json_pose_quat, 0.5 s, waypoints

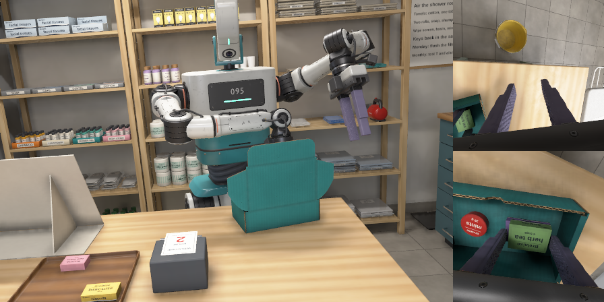R 454 52 39, 24 -1 -97, 2 100 0, 78. L 607 189 265, 41 0 -91, 91 0 41, 46. Base. Camera 1543 -413 497, -94 24 -23, 26 96 -7
{"right": {"position": [0.454, 0.052, 0.039], "rotation": [0.122, 0.010, 0.993, -0.002], "gripper": 0.078}, "left": {"position": [0.607, 0.189, 0.265], "rotation": [0.146, 0.691, 0.692, 0.149], "gripper": 0.046}, "base": [0.000, 0.000, 0.000]}

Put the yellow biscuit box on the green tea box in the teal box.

{"right": {"position": [0.448, 0.042, 0.089], "gripper": 0.083}}
